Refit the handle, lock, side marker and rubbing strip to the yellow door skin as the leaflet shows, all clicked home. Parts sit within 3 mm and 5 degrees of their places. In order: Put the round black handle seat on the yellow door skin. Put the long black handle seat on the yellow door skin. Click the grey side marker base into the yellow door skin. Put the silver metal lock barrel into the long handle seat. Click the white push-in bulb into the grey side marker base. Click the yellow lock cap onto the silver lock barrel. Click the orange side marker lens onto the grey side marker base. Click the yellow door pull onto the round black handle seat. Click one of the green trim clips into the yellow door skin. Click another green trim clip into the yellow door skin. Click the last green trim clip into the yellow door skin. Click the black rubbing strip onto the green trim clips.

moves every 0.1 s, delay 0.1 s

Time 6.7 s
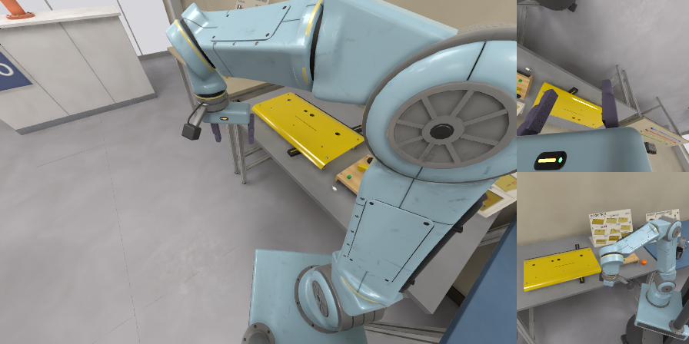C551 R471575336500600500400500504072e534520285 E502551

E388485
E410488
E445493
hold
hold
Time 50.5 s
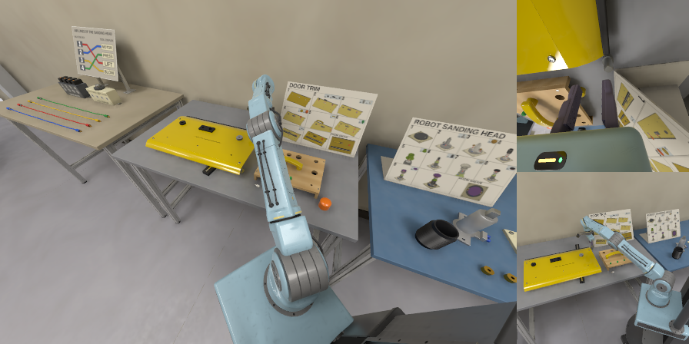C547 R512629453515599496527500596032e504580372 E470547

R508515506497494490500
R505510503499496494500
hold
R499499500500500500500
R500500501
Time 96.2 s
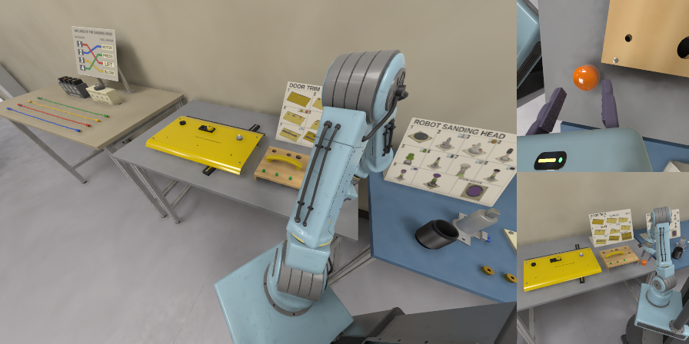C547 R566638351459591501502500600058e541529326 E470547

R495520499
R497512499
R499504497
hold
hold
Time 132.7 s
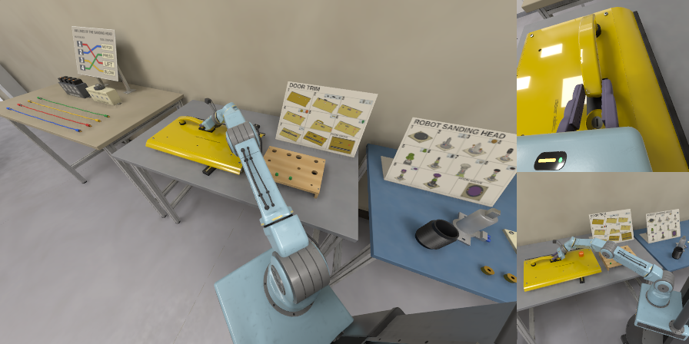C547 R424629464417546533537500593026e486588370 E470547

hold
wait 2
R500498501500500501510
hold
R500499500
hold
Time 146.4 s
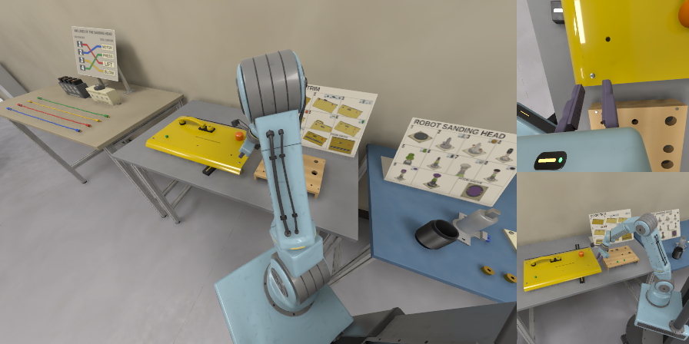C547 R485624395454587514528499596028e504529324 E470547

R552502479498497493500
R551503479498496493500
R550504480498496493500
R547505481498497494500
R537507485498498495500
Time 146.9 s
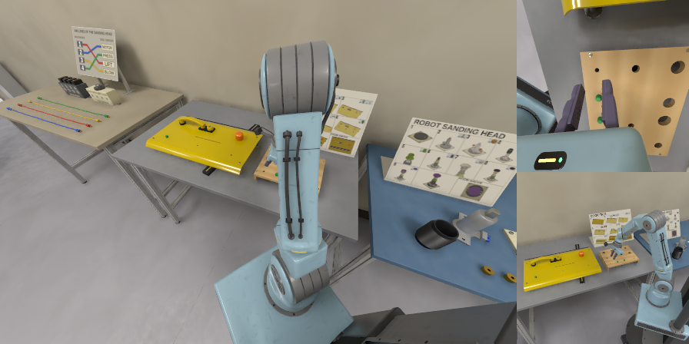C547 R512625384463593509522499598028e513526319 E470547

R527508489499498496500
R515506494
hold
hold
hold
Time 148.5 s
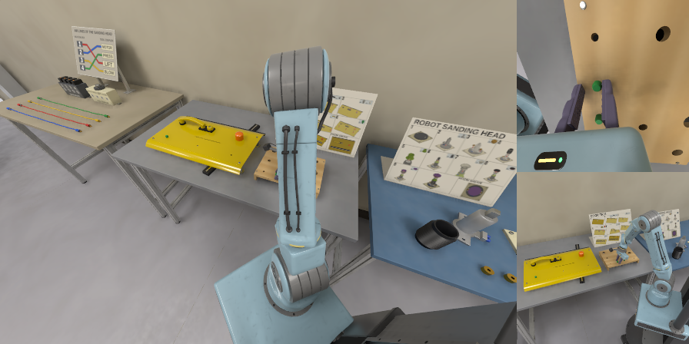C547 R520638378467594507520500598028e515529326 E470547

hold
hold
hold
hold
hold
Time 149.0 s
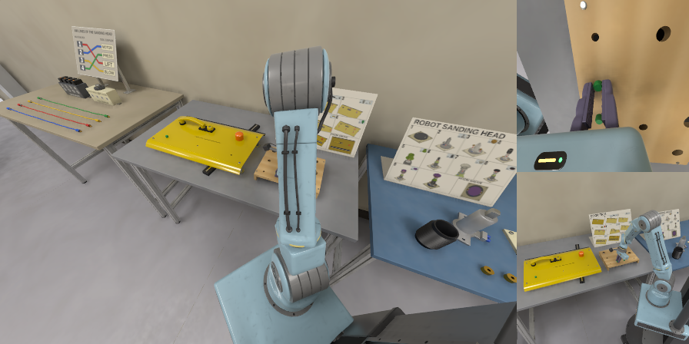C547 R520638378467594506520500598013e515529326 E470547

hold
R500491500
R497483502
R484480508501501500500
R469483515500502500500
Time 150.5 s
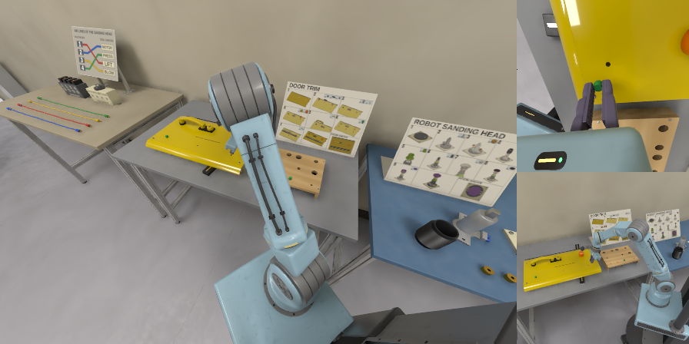C547 R469625403469594510530500595013e492535327 E470547

R451499524501502500500
R451500524501503501500
R452501524500503501500
R453501524500503500500
R454503523
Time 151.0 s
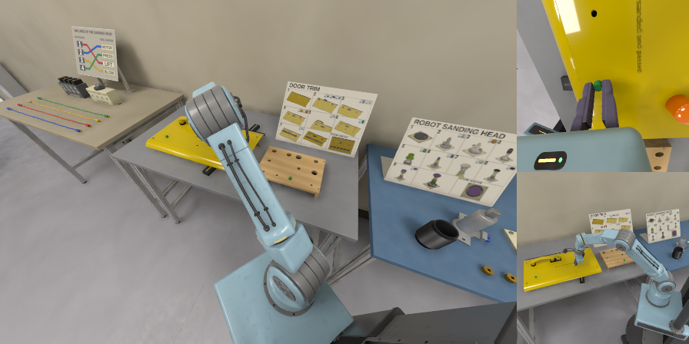C547 R442625416469595511534501594013e477547335 E470547

R457505521501502500500
R467508517
R478508511500501501500
R490505506500501501500
R497502502
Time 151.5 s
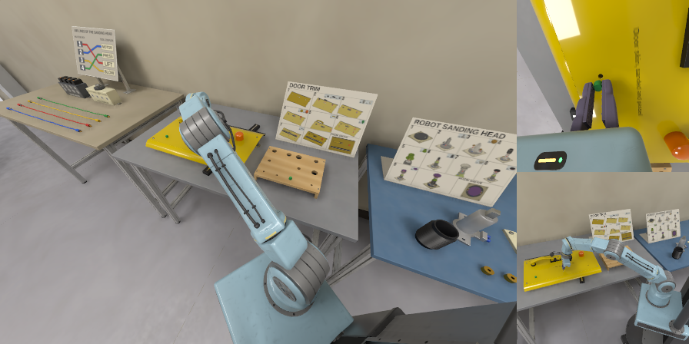C547 R424628424470595512537500593013e466562342 E470547

hold
hold
R501505501501500500500
R501509501501499500500
R500510500
R500509500
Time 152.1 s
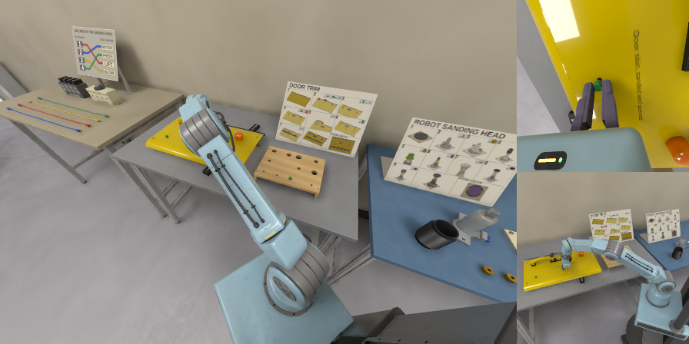C547 R424631425469594513537499593013e466564343 E470547

R500510500
R500512500
R501513500
R501515500
R501515500
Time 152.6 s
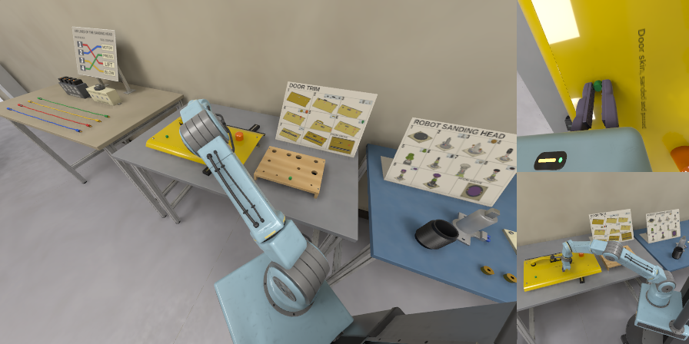C547 R424635425469594513536499593013e465565344 E470547

hold
hold
R501506501
R501499501
R501498501
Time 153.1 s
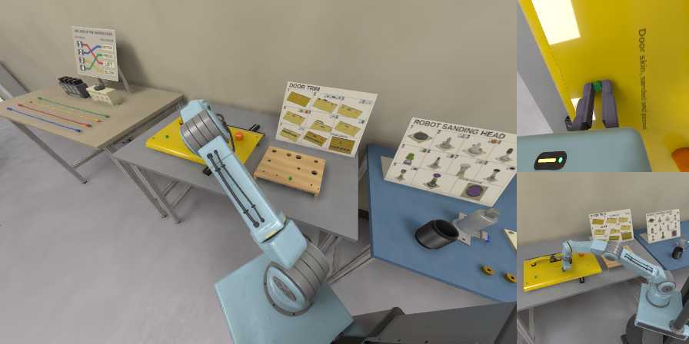C547 R424635425469594513536500593013e466564344 E470547

R501497501
hold
hold
R501497501500500500510
hold
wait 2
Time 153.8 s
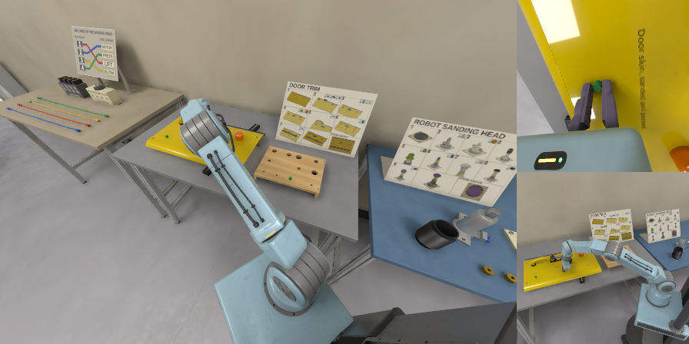C547 R424634425469594512536500593019e466565344 E470547

R500501501
R501501502
R502496502
R502488501
R511483495501500500505
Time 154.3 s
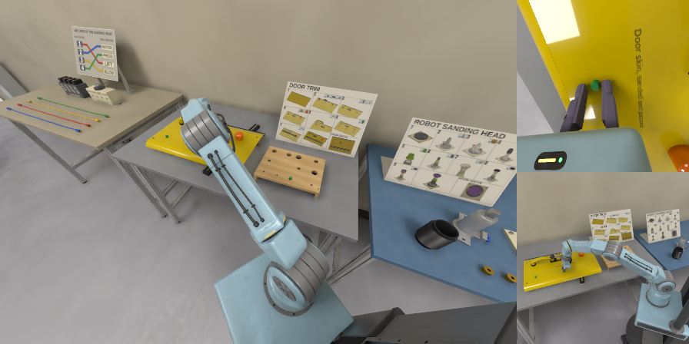C547 R425634425469594512536500593023e466565344 E470547

R528484487500498500500
R541486481500496500500
R547490479500496500500e522466482
R549493477500496500500
R550495477500495500500
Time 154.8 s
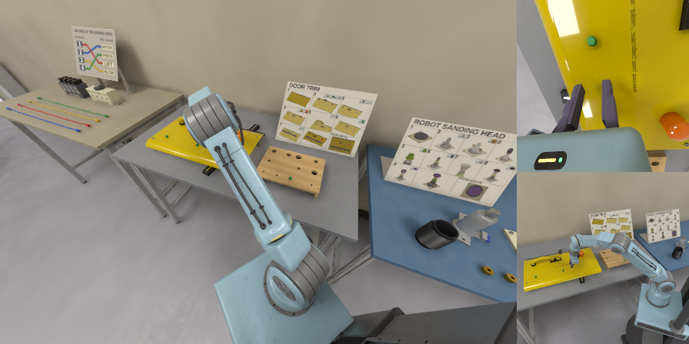C547 R440626418468594512532499595028e474551337 E470547

R551497477499495499500
R550497477499495499500
R550497477500496500500
R552498476500496500500
R551499476499495500500
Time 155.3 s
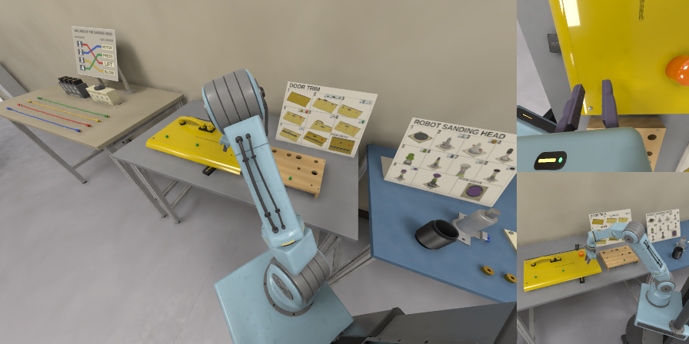C547 R467624406467594509524499597028e489537329 E470547

R550499477499495499500
R551499477500495499500
R550500477500495500500
R550501478499496500500
R550501477499496500500
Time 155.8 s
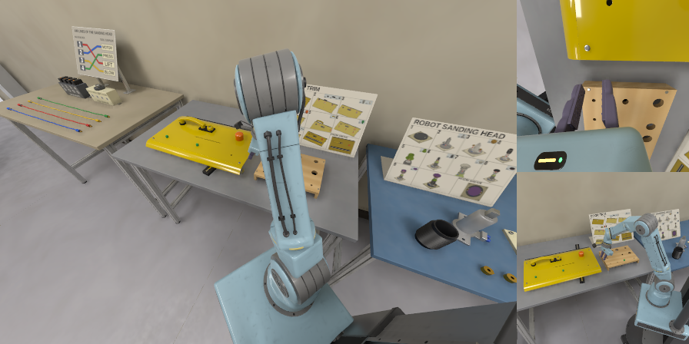C547 R495623393467594506515499599028e505529323 E470547

R550501477500495500500
R551502477500495499500
R550504478499496499500
R547506479499496500500
R541507481500496500500
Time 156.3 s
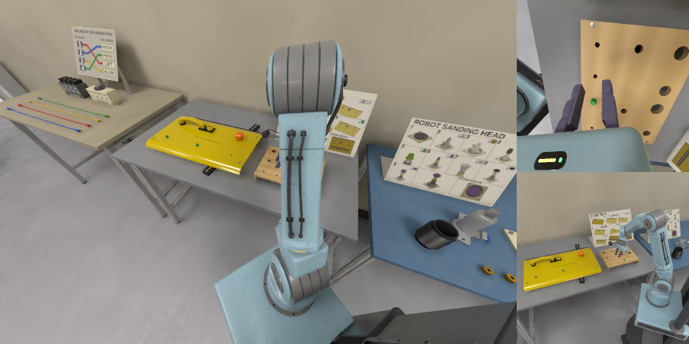C547 R521624381467594503507499600028e516525319 E470547

R530508486500497500500
R516508492
R507505497
hold
hold
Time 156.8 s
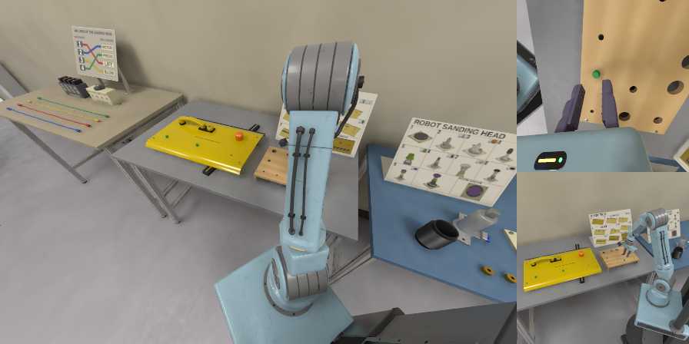C547 R535628374466594502503499600028e522526320 E470547

hold
R498511499
R496523498499500500500
R496526498
R497521499
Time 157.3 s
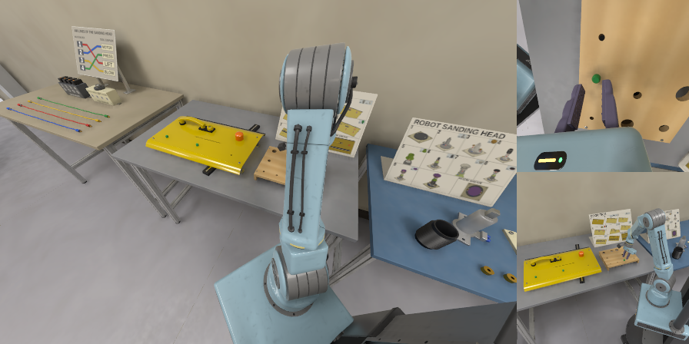C547 R534634374466594501503500600028e521527324 E470547

R498512498
R499504497
hold
hold
R500500500500500500478
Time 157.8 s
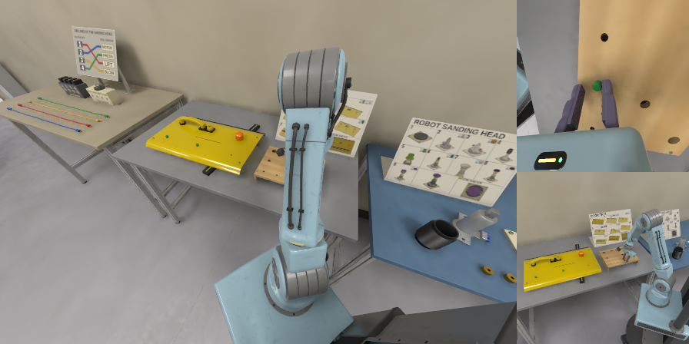C547 R533639373466594501503500600028e521529327 E470547

hold
hold
hold
hold
hold
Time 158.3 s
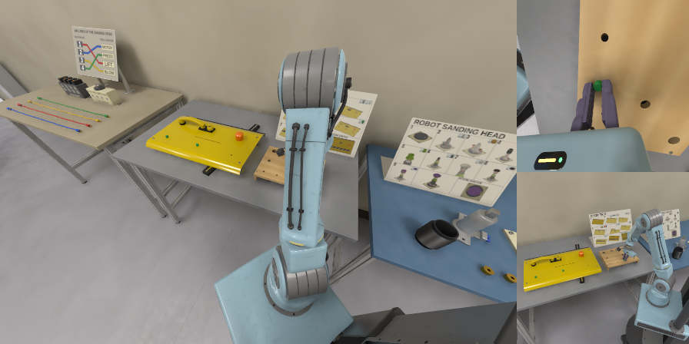C547 R533638373466594501503500600013e521529327 E470547

hold
hold
R500491501
R498483502
R487480507501502500500
R474481514500504500500
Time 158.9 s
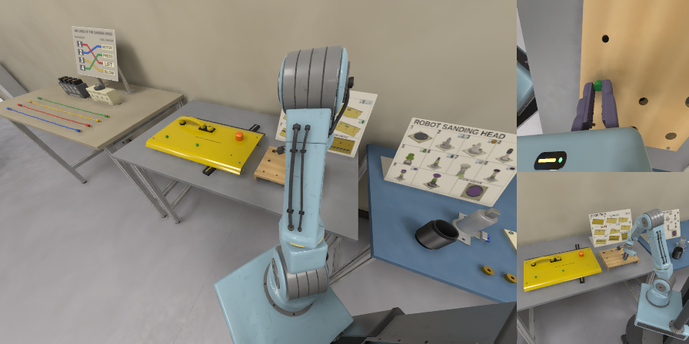C547 R533635373466594501503500600012e521527325 E470547

R463484518500505500500
R459489521500506500500
R457492522500507500500
R456493523500507500500
R457494522501507500500
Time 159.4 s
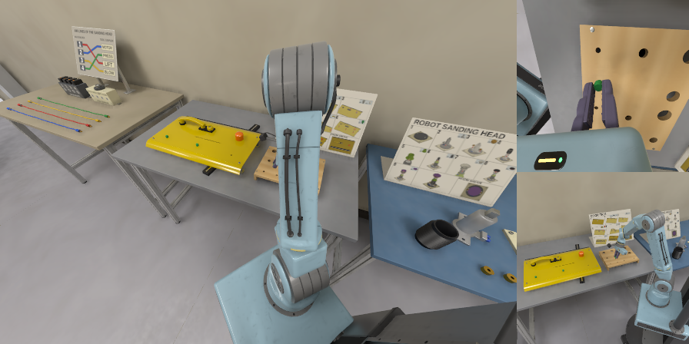C547 R514628383467594504513501599012e513526321 E470547

R456496523501507500500
R457497522500506501500
R457498522500506501500
R456499523500507500500
R457500522501507500500
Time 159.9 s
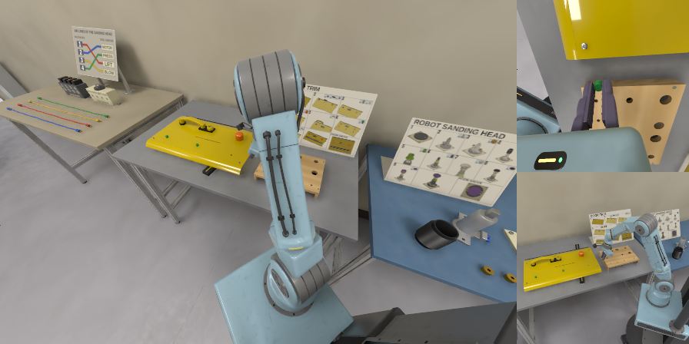C547 R490625395467594508525501597012e502530324 E470547

R459502521501506500500
R464505519500506500500
R473508515500505500500
R482509510
R491506504501501501500
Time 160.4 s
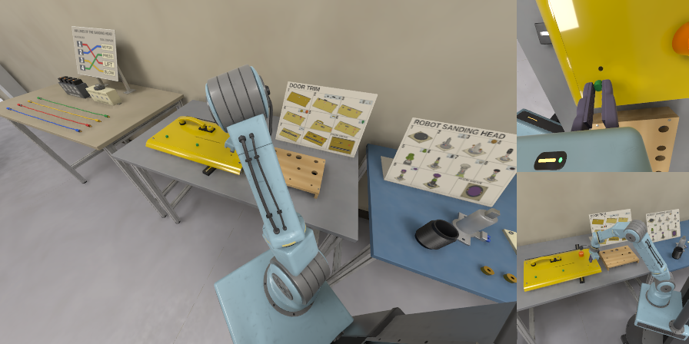C547 R470627405469594512536500593012e489537329 E470547

hold
R500499500500500500500
hold
hold
R501505500
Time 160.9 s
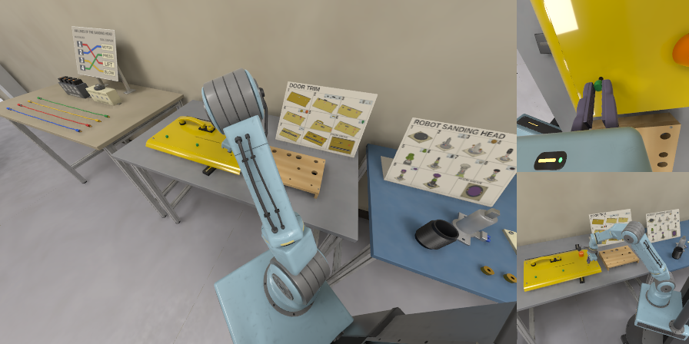C547 R468629407469594512537500593012e488538330 E470547

R501510500
R500511500
R500510500
R500511500
R500512500
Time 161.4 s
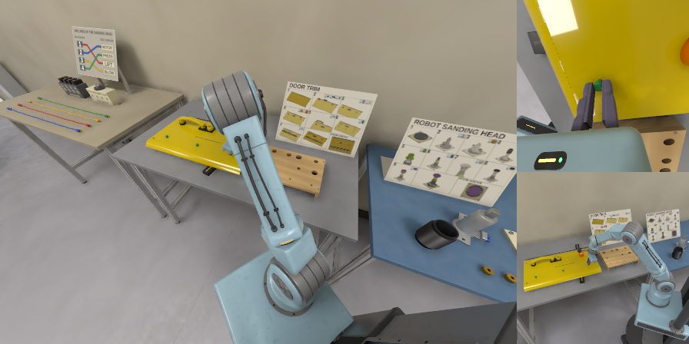C547 R468633407469594512537500593012e487540332 E470547

R500512500
R500514500500500500500
R500516500
hold
hold
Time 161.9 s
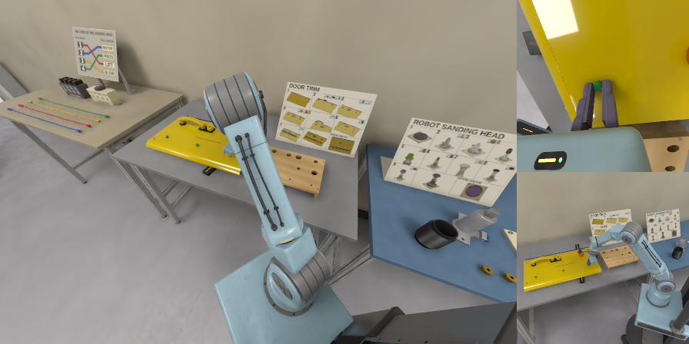C547 R468635407467594513537500593012e487540334 E470547

R500507499
R500500499
R501498499
hold
hold
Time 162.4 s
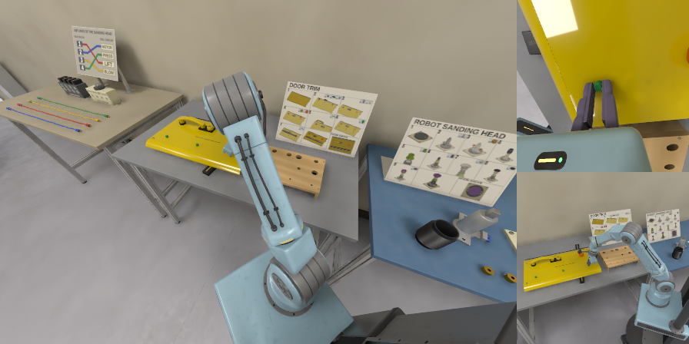C547 R468635407469594513537500593012e487540333 E470547

R501498500500500500510
hold
hold
hold
hold
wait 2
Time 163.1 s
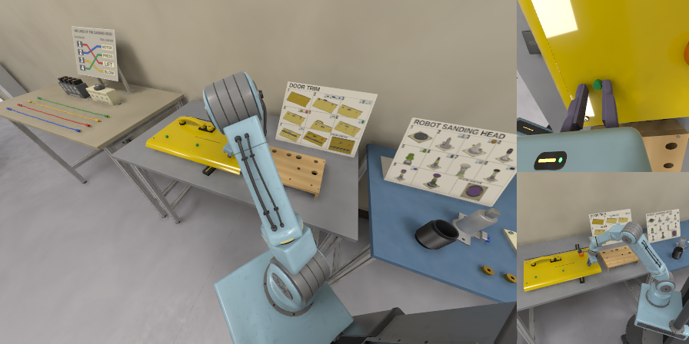C547 R468634407469594513537499593022e487540333 E470547

R500500502
R501496502
R503489501
R500484498499496499528
R493484494498489496500
R488488492498484494500
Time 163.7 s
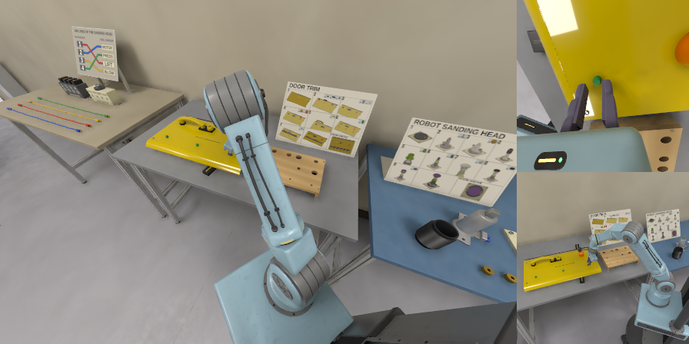C547 R469630407469594512535500594025e488539332 E470547

R485492491499482493500
R485496491499482493500
R485498491499482493500
R485499492500482494500
R485500492500482494500
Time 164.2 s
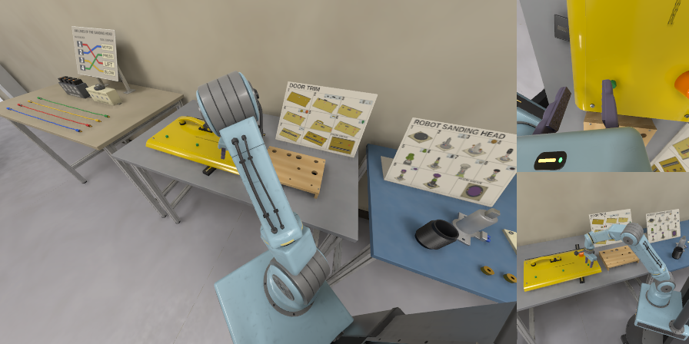C547 R462626402479598501503500600050e485539330 E470547

R485501492501482493500
R485501493502482493500
R485501492502482494500
R485502493502482494500
R484503493502482494500
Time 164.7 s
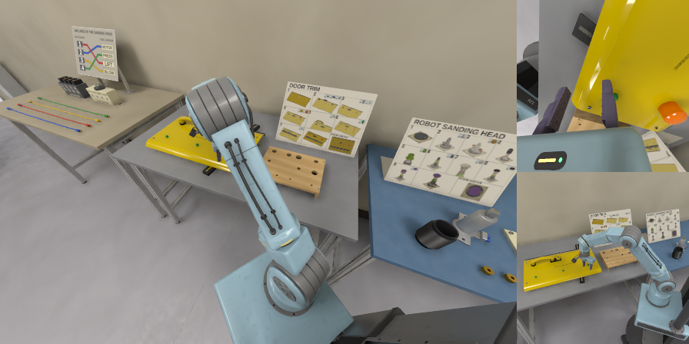C547 R454626398491600498470500595050e480541329 E470547

R485503493503482494500
R485503494503482494500
R484505494504483494500
R484507494504482495500
R485507494504482495500
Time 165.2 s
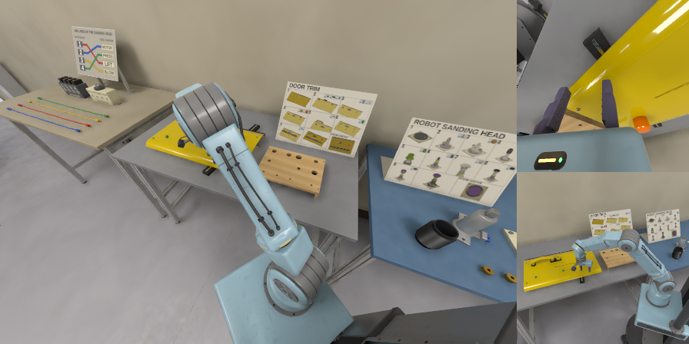C547 R445628395503600502440500580050e474543326 E470547

R485509495505482495500
R484513494505482496500
R487516495505485497500
R491520498504489497500
R494517499502493498500
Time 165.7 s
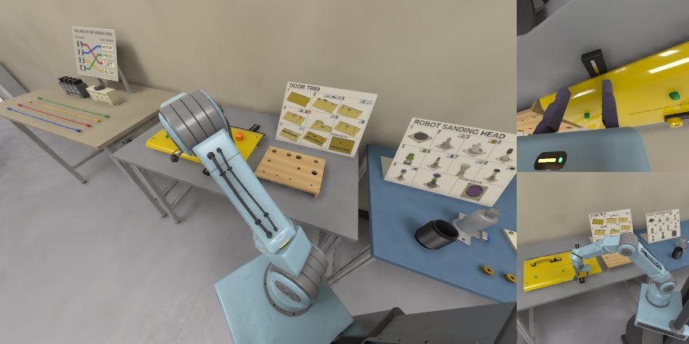C547 R437634392508599512417500556050e469545323 E470547

hold
R500501500
hold
hold
R500510501
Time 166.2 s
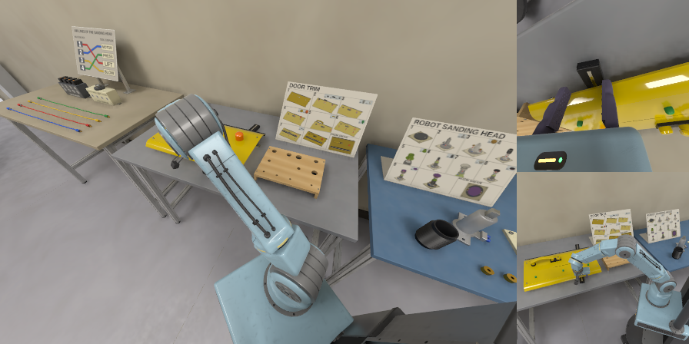C547 R436639392509598515414501551050e467547324 E470547

R500520503501500500500
R500523503
R500519502
R502511500
R503505499
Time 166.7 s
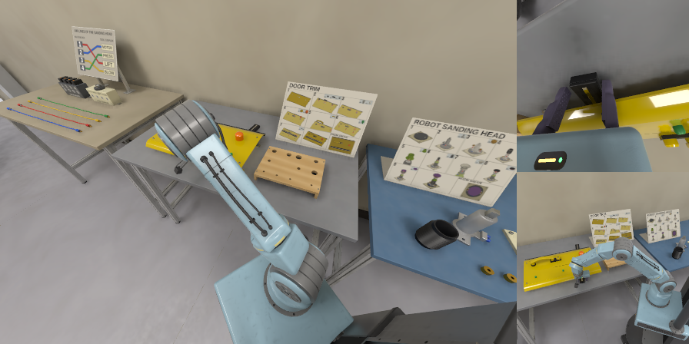C547 R436648393510598515414500551050e464551326 E470547

R502500499
hold
R500500499500501500474
hold
R500500500500500500500
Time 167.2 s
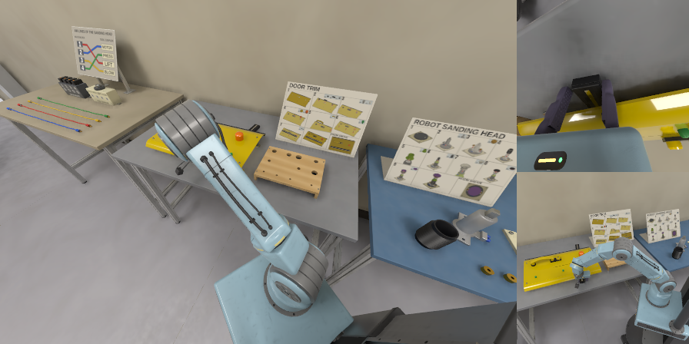C547 R436648392510598515414500551044e464551326 E470547

hold
hold
hold
hold
hold
R503498492500493500500
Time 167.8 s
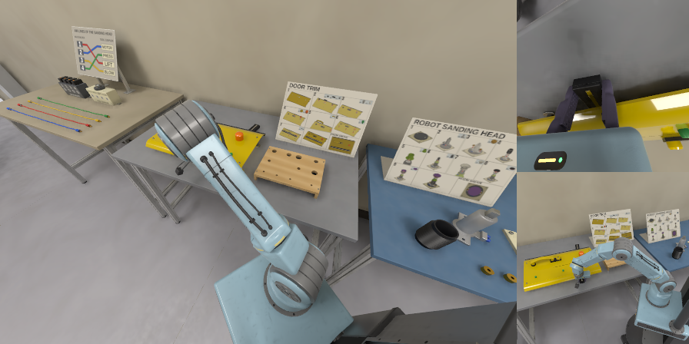C547 R437648392510598515414500551036e464551326 E470547

R507496484500487500500
R510496481501484500500
R512498482501484499500
R512499483501483499500
R512498484501483499500
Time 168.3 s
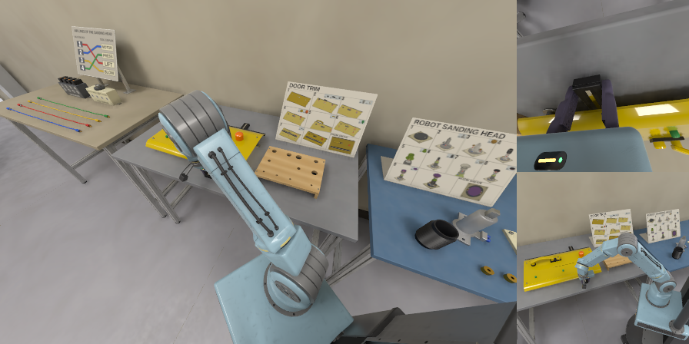C547 R440648385505598517405500531036e470544323 E470547

R514499486501483499500
R513499488501483499500
R513499489501483499500
R513499489501483499500
R514499490501483500500
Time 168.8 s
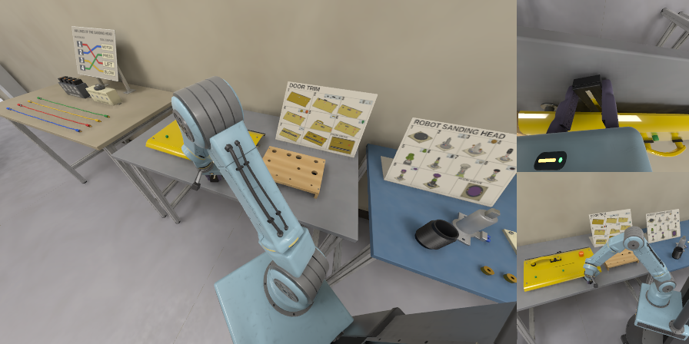C547 R447647378500598518400501497036e478538321 E470547

R514499491501483500500
R514499491501482500500
R513499492501482500500
R512499493501483500500
R512499493501483500500
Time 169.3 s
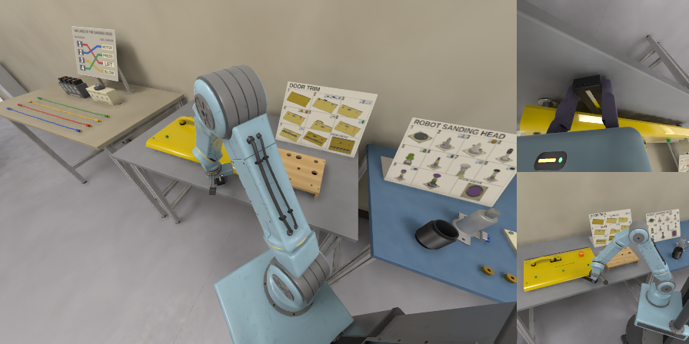C547 R455647372494598517407501463036e488533322 E470547

R512499493501482500500
R512500494501482500500
R510500495501483500500
R510499495501483500500
R509499496501483500500
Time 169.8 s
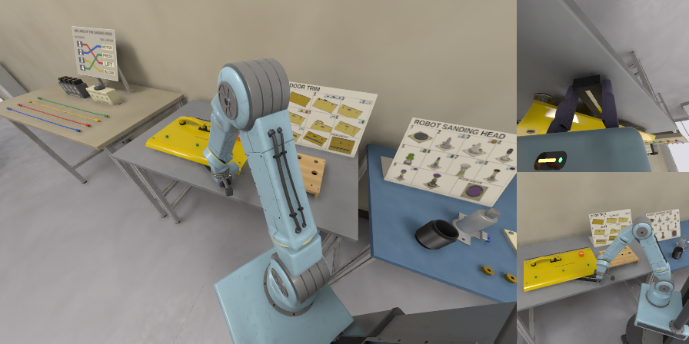C547 R461647369489598514425501433036e498531325 E470547

R508499496500483500500
R507499497500484500500
R507500497500484500500
R506500497500486500500
R505500498500488500500
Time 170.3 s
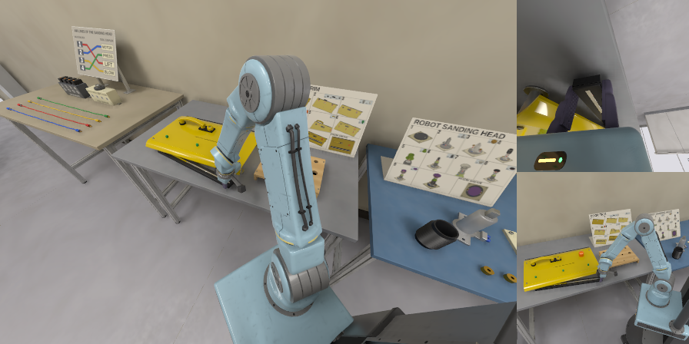C547 R465647367485598510451501413036e506531327 E470547

R503502499500492500500
R501504500
R500503500500499500500
hold
hold
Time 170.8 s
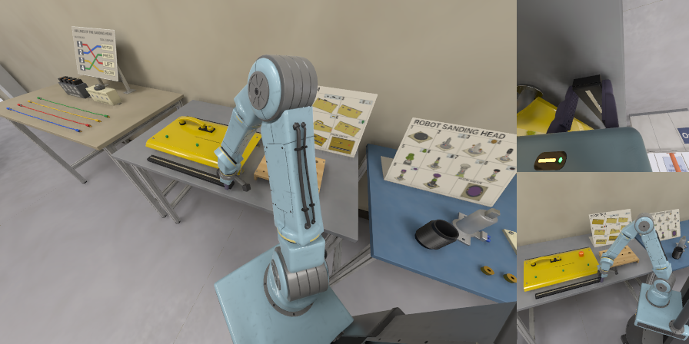C547 R466648366483598508462501407036e509531330 E470547

R500500500499499499510
hold
hold
hold
hold
